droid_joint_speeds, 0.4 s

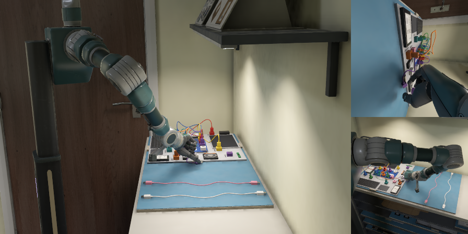R joints 43 77 -98 104 -93 -17 96, 450 -296 40, 73 -16 -67, 22 97 1, 13, tips 15 27 125, 15 66 125, 7 44 74, -10 40 66, -21 39 60. Torso joints 855. Camera -222 -1780 593, 36 91 -23, 93 -37 -3

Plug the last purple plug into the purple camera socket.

[0.33, -0.08, -0.45, -0.35, -1.42, -0.51, 1.75, 0.87, 0.000, 0.000, 0.000, 0.000, 0.000, 0.000, 0.000, 0.000, 0.000, 0.000, 0.000, 0.000, 0.000, 0.000, 0.000, 0.000]
